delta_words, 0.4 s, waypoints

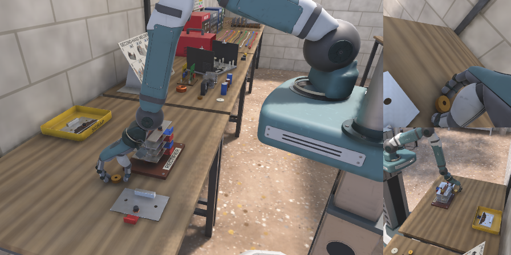R -220 534 631, 0 100 0, -100 0 6, 43, tips 15 18 124, 23 76 125, 7 76 125. Base. Camera 552, 1 49 87, 100 -2 0

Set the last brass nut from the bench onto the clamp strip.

R right 0 tipaway 0 close 8t500504500i500496500m500496500 B500500500
